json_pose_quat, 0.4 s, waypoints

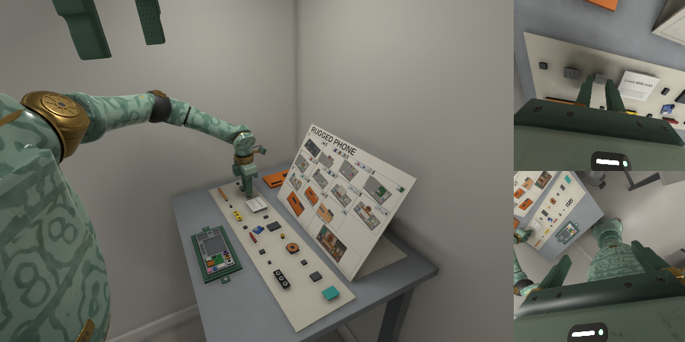R 344 55 598, 0 0 -100, 0 -100 0, 110. L 352 621 39, -1 -1 -100, 49 -87 0, 24. Base. Camera 479 -217 603, -9 86 -50, 100 5 -8
{"right": {"position": [0.344, 0.055, 0.598], "rotation": [0.001, 1.000, 0.001, -0.001], "gripper": 0.110}, "left": {"position": [0.352, 0.621, 0.039], "rotation": [0.001, 0.968, 0.251, -0.007], "gripper": 0.024}, "base": [0.000, 0.000, 0.000]}

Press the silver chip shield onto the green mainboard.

{"right": {"position": [0.344, 0.054, 0.598]}, "left": {"position": [0.352, 0.621, 0.026], "rotation": [0.000, 0.968, 0.251, -0.006]}}
